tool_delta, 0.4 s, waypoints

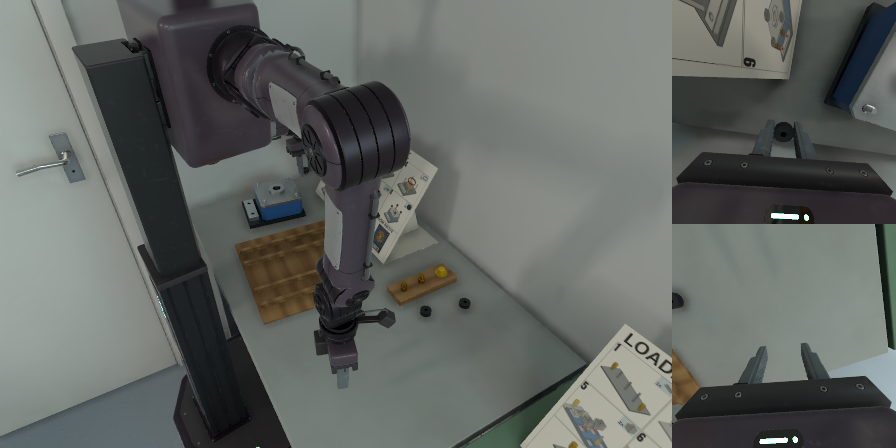R -7 755 508, 0 100 0, 18 0 -98, 48. L -120 777 1319, 1 100 0, -84 0 -54, 26. Base. Camera 1590, -1 61 79, 100 2 0

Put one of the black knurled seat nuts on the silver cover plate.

R500500500 L505516442499500483474 B500500500
